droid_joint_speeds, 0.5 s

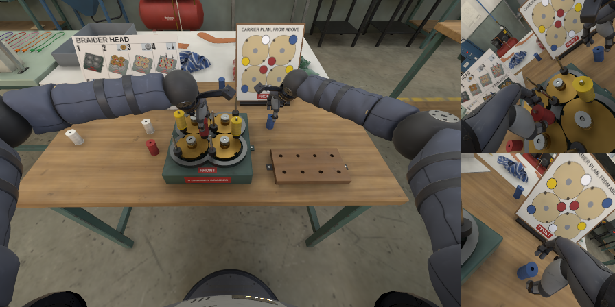R joints 80 28 -90 65 58 -53 46, 725 -168 75, 1 0 -100, 100 5 0, 54, tips 15 12 125, 24 81 125, 7 81 125, -10 40 66, -21 39 59. L joints 89 33 -92 104 52 -77 79, 583 91 151, 1 -1 -100, -100 -4 -1, 25, tips 15 -25 124, 24 -65 126, 6 -65 125, -10 -43 56, -22 -42 51. Torso joints 686. Base. Head 0 52. Camera 126 0 571, 62 0 -78, 0 -100 0

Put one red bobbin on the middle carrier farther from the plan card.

[-0.05, -0.02, -0.07, -0.05, 0.00, 0.09, 0.03, 0.61, 0.000, 0.017, 0.000, 0.000, -0.020, 0.000, 0.000, -0.020, 0.000, 0.000, 0.000, 0.000, 0.000, 0.000, 0.000, 0.01, 0.00, 0.01, 0.00, 0.01, -0.01, 0.00, 0.65, -0.004, 0.047, 0.010, 0.005, -0.034, 0.008, 0.000, -0.021, 0.005, 0.000, 0.000, 0.000, 0.000, 0.000, 0.000, -0.001, 0.000, 0.000, 0.000, 0.00, 0.00]
